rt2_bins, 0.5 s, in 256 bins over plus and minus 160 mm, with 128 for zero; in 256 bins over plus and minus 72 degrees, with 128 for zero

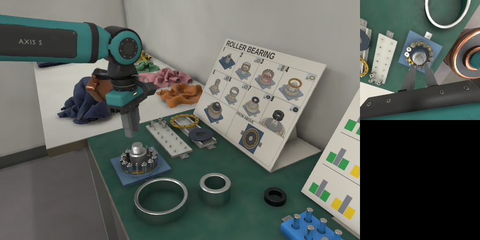R 639 -147 120, 0 0 -100, -98 -21 0, 23. Camera 194 -679 486, 69 57 -45, 61 -79 -6

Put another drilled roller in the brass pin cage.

0 207 158 108 128 128 128 202
